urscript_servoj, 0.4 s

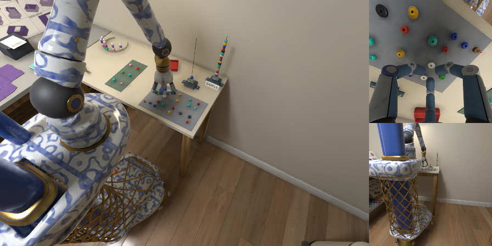R joints -6 42 -18 120 30 23 -124, 445 -64 814, 0 -1 -100, 3 100 -1, 21, tips 0 -18 133, 16 9 133, -16 9 133. Torso joints 562. Base. Camera -61 -405 1479, 50 21 -84, 47 -88 6
servoj([-0.1081, 0.7276, -0.3129, 2.0889, 0.5294, 0.4028, -2.1650])
rq_move(218)
set_thumb([0.000, -0.018, 0.133])
set_index([0.016, 0.009, 0.133])
set_middle([-0.016, 0.009, 0.133])
set_torso([0.562])
set_base([0.000, 0.000, 0.0000])

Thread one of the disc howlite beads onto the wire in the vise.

servoj([-0.1064, 0.7290, -0.3095, 2.0930, 0.5355, 0.3969, -2.1698])
set_torso([0.561])
